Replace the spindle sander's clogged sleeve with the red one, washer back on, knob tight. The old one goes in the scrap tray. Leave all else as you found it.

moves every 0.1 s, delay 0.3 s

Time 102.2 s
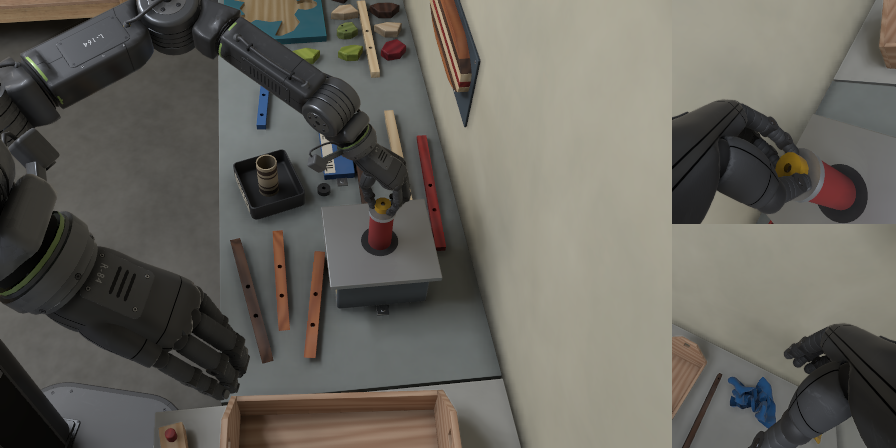C553 R467618313500600500599500485080t513490603i518589604m503590605r489590602l476588586e379612308 L517731438500600500409500542016t519474603i521445605m502447605r490450602l476449592e431672483

L498498497500508500500
L498498497500508500500
L498498497500508500500t495467483
L498498497500507500500
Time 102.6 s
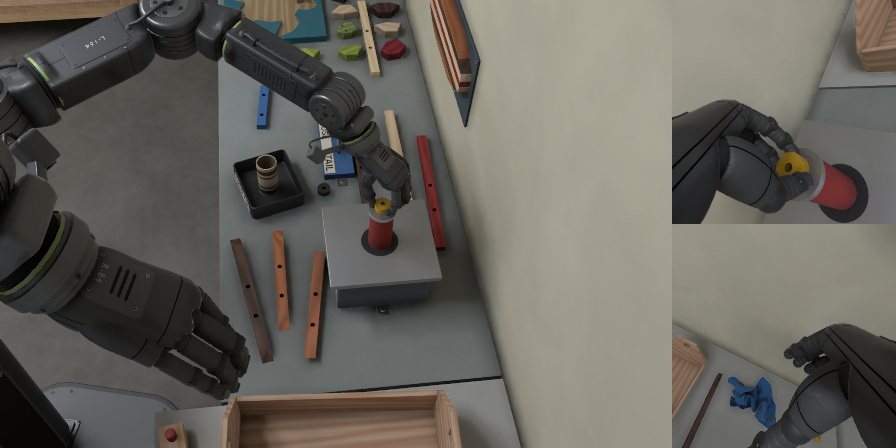C553 R467618313500600500599500485080t513490603i518589604m503590605r489590602l476588586e379612308 L517731438500600500415500553015t520474603i521445605m502448605r490450602l476449592e432674483

L498499498500499500500
Lt494467483i495522490m502511495
hold
hold
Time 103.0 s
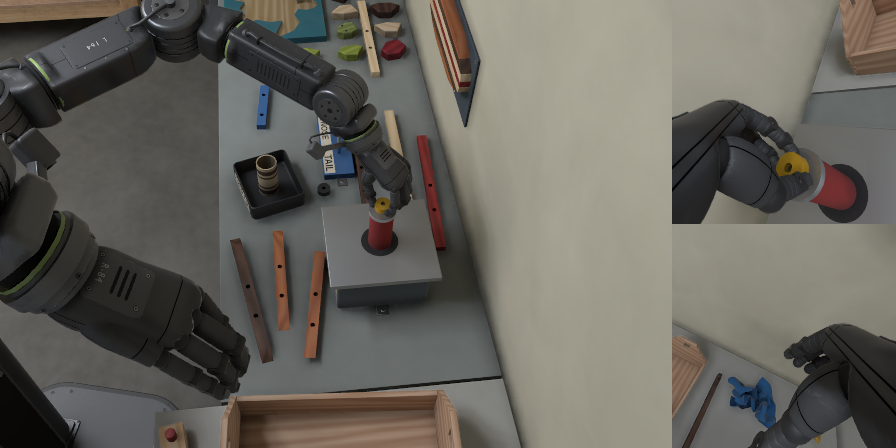C553 R467618313500600500599500485080t513490603i518589604m503590605r489590602l476588586e379612308 L517731438500600500418500558015t520474603i521445605m502448605r490450602l476449592e432675483

Lt496467483i503521492m503514494
L501499502500501500500
L500499502500504500500
L500499501500507500500t495467483m501513494
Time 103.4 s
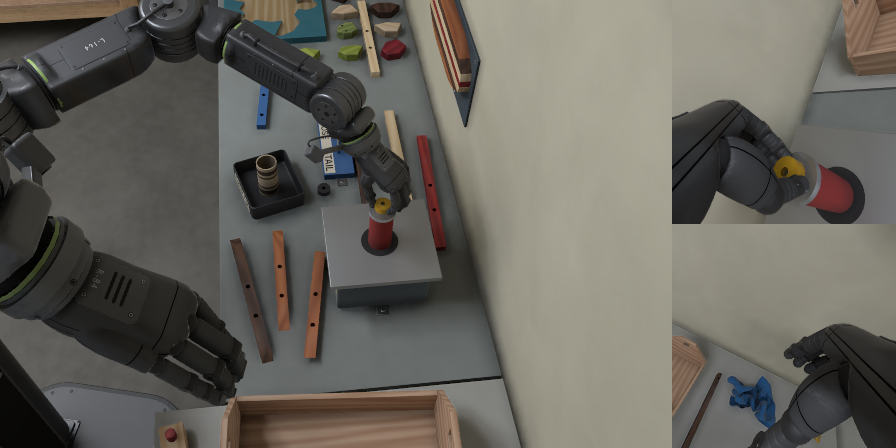C553 R466618312500600500599500485080t513490603i518589604m503590605r489590602l476588586e379612308 L516731437500600500417500555017t516475604i515445605m502445605r490450602l476449592e432674483

L499499500500512500500
L499499500500516500500
L499499501500516499500
L499499501500513500500
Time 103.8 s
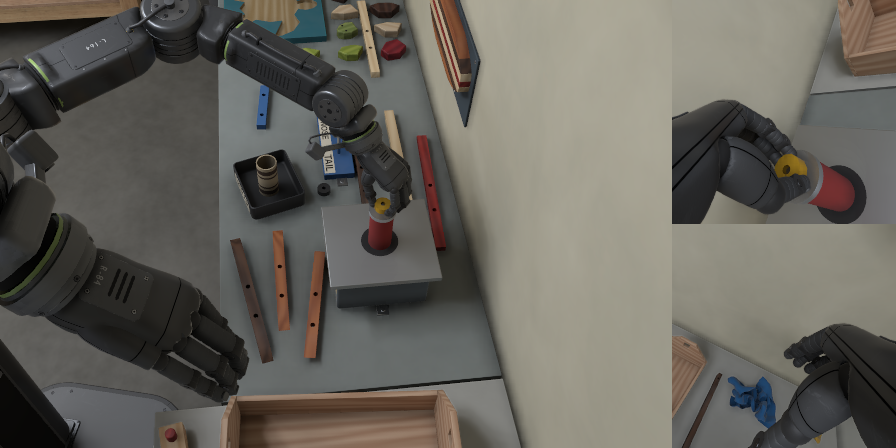C553 R467618313500600500599500485080t513490603i518589604m503590605r489590602l476588586e379612308 L517731437500600500420500561017t517475604i519445605m504445605r490450602l476449592e432675483

L499499500500499500500
Lt492467483
hold
hold
